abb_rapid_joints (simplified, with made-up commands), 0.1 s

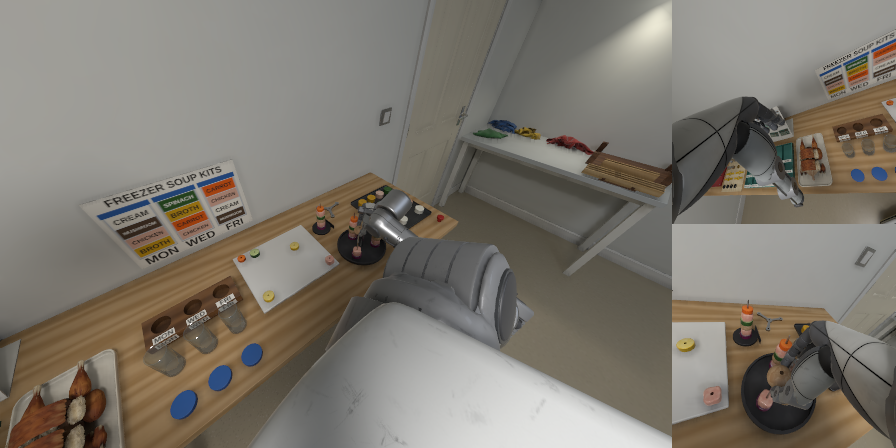R joints -30 35 29 124 27 -70 56, 329 -642 174, 24 15 -96, 53 -85 0, 21, tips 14 24 134, 16 75 136, 7 48 72, -11 45 64. L joints 112 67 -61 113 -87 97 -107, 473 118 636, 0 0 -100, -100 0 0, 104, tips 9 10 133, 25 -112 135, 6 -113 135, -11 -113 131. Torso joints 921. Base. Head -59 43. Camera 96 -73 765, 37 -63 -68, -86 -51 0
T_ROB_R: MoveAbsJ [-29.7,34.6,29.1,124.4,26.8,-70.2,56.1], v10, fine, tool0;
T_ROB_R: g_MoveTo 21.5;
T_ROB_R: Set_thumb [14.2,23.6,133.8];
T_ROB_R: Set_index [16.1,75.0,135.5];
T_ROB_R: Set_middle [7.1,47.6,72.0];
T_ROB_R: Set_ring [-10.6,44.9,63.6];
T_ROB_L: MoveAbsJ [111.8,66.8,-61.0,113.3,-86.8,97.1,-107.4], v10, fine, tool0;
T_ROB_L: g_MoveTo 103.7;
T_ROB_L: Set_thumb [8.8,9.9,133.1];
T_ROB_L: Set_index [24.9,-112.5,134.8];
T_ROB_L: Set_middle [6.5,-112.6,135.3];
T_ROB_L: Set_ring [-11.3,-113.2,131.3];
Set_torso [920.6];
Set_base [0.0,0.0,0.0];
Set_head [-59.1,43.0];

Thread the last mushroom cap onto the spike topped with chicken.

T_ROB_R: MoveAbsJ [-29.4,33.0,27.8,122.6,25.1,-68.0,55.2], v100, fine, tool0;
T_ROB_R: g_MoveTo 6.2;
T_ROB_R: Set_thumb [14.2,29.0,133.0];
T_ROB_R: Set_index [17.5,69.9,134.5];
T_ROB_R: Set_middle [7.1,47.7,71.3];
T_ROB_R: Set_ring [-10.6,45.7,63.7];
Set_base [-0.1,0.1,0.0];
